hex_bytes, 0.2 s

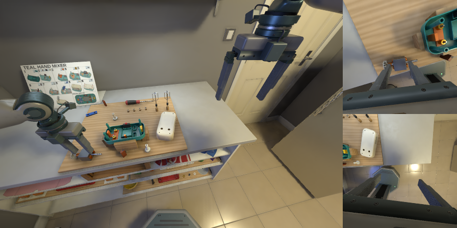R 225 214 314, 0 100 0, 100 0 0, 128. L -401 475 262, 0 100 0, 100 0 2, 59. Base. Camera 1408, 0 69 73, 100 0 0

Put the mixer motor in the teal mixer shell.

80080080080080080000080A80184B7FD7FD7EC891800800800
